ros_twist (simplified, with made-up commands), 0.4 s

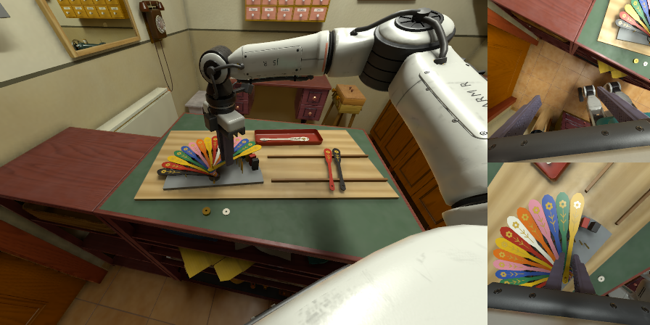R 516 -141 77, 0 0 -100, -98 -19 0, 18. L 382 308 291, 0 0 -100, 0 -100 0, 128. Base. Head -24 44. Camera 145 -33 431, 66 -29 -69, -41 -91 0

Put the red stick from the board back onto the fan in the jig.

right_twist: {linear: {x: -0.002, y: -0.004, z: 0.020}, angular: {x: 0.00, y: 0.00, z: 0.00}}
right_gripper: {position: 0.023}
left_twist: {linear: {x: 0.000, y: 0.000, z: 0.000}, angular: {x: 0.00, y: 0.00, z: 0.00}}
left_gripper: {position: 0.128}
cmd_vel: {linear: {x: 0.000, y: 0.000}, angular: {z: 0.000}}
head: {pan: 0.00, tilt: 0.00}
